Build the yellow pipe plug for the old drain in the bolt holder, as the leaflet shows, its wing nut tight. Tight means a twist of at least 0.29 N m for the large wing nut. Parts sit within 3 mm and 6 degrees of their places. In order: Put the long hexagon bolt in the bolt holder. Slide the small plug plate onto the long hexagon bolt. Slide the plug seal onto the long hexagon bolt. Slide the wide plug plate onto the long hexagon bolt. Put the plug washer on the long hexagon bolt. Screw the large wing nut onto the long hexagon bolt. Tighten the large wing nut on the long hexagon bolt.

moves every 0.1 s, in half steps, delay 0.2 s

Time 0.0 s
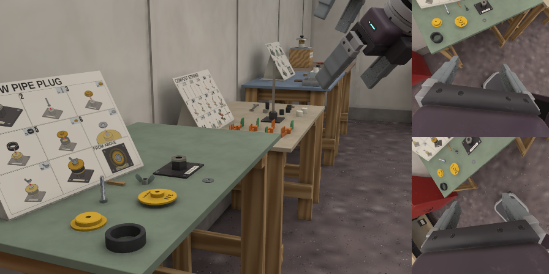C515 R569504513457590503566529569094e651412508 L555525434461574555586508550094e603419409

hold
B504500498
B513499492
B525498484
R490502503 B538497477
B548496471
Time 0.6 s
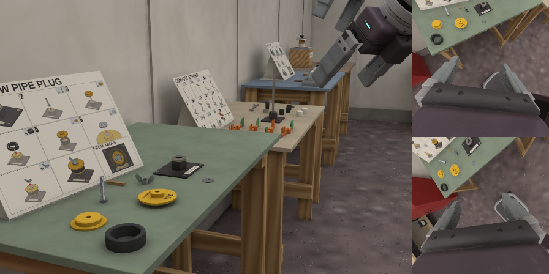C515 R568503515456590504567530568094e649412509 L553524436461573556587508549094e601419410

B556495466
B562494462
L504496502 B564494461
B562494462
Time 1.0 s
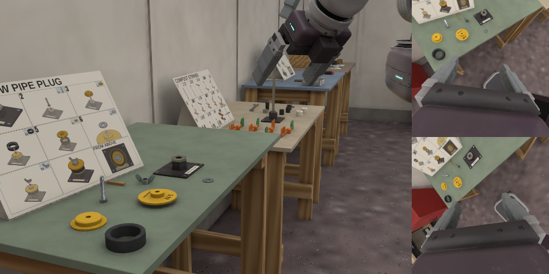C515 R551504527458590508573529561094e634411513 L529525449467574559591508541094e578419418

B560494463
B553495468
B544496473
B534497479
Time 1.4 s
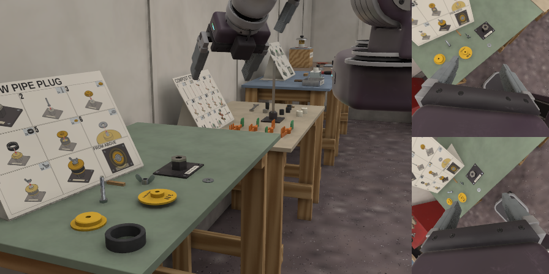C515 R534504544459590512580529553094e615412520 L503525469474574562595508531094e548419433

B521499487
hold
hold
hold
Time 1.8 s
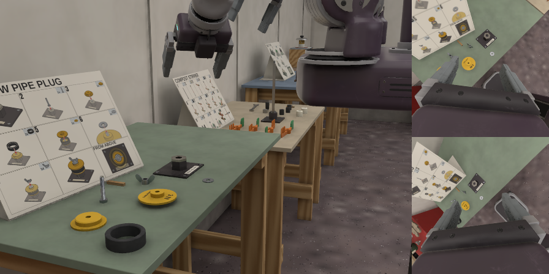C515 R526504553460590514582529549094e605412525 L491525480477574563596507525094e533419442

hold
hold
hold
hold
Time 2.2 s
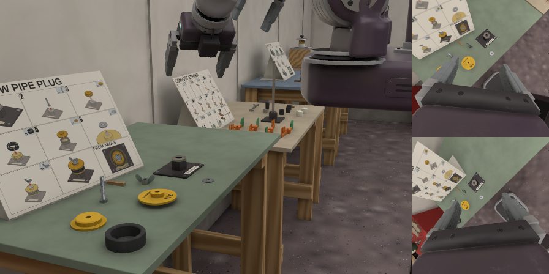C515 R527504552459590514582529549094e604412525 L492525479477574564596508526094e532419442

hold
hold
hold
L498500501
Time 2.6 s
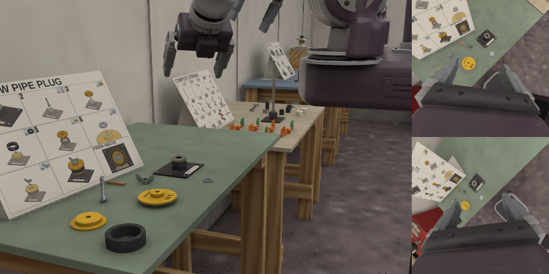C515 R527504552459590514582529549094e604412526 L492525479477574564596508526094e532419442

L490506503497500500500
L481514504496500498500
L463526508492502496500
L446538511489504496460
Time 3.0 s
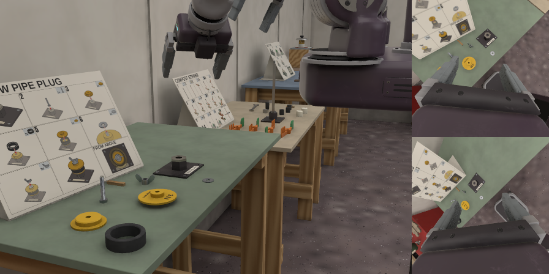C515 R527504552459590514582529549094e604412525 L491526480477574563596508526094e531419443

L432550514486504495460
L425560514484502495460
L426564516482502493476
L428566514482502493500
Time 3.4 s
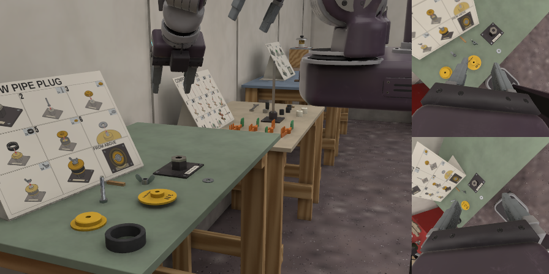C515 R527504552459590514582529549094e604412525 L476537482483581556597506522039e514427447

L428568514484502495500
L430570513484502495500
L431572512484502495500
L431572512484502495500
